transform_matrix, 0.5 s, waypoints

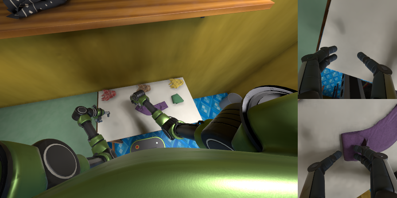R 503 22 43, -8 -9 -99, -66 -74 12, 28, tips 0 -23 145, 12 23 146, -12 22 147. L 408 320 106, 0 0 -100, 36 -93 0, 50, tips 0 34 145, 12 -33 146, -12 -33 146. Base. Head -11 63. Camera 95 -11 945, 45 -9 -89, -19 -98 0
right matrix: 0.747 -0.659 -0.083 0.503 -0.664 -0.742 -0.090 0.022 -0.002 0.122 -0.992 0.043; gripper: 0.028; thumb: 0.000 -0.023 0.145; index: 0.012 0.023 0.146; middle: -0.012 0.022 0.147
left matrix: 0.935 0.356 -0.005 0.408 0.355 -0.935 -0.004 0.320 -0.006 0.002 -1.000 0.106; gripper: 0.050; thumb: 0.000 0.034 0.145; index: 0.012 -0.033 0.146; middle: -0.012 -0.033 0.146
base: 0.000 0.000 0.000
head: -0.192 1.098

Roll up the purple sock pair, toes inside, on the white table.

right matrix: 0.748 -0.659 -0.081 0.504 -0.664 -0.742 -0.089 0.023 -0.001 0.121 -0.993 0.026; gripper: 0.030; thumb: 0.000 -0.024 0.146; index: 0.012 0.023 0.147; middle: -0.012 0.023 0.147
head: -0.193 1.098
